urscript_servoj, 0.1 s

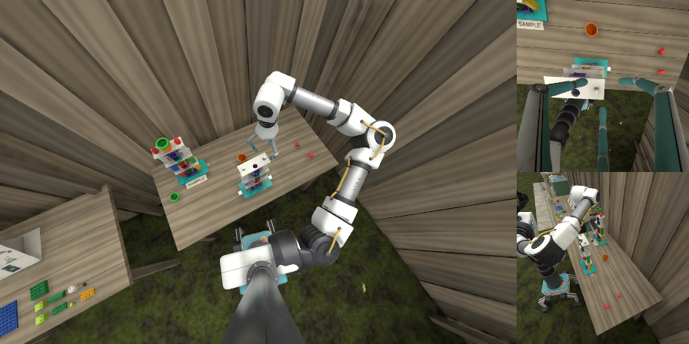R joints 121 44 -92 101 -69 103 -20, 467 -135 391, -1 -1 -100, -19 -98 1, 71, tips 0 -41 200, 36 21 199, -37 21 199. Torso joints 283. Base. Camera 112 -19 1082, 35 -8 -93, -23 -97 0
servoj([2.1066, 0.7648, -1.5976, 1.7641, -1.2006, 1.7902, -0.3414])
rq_move(152)
set_thumb([0.000, -0.041, 0.200])
set_index([0.036, 0.021, 0.199])
set_middle([-0.037, 0.021, 0.199])
set_torso([0.283])
set_base([0.000, 0.000, 0.0000])

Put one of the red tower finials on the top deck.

servoj([2.1001, 0.8918, -1.5969, 1.7301, -1.2638, 1.8547, -0.5778])
rq_move(176)
set_thumb([0.000, -0.034, 0.199])
set_index([0.030, 0.017, 0.199])
set_middle([-0.031, 0.017, 0.199])
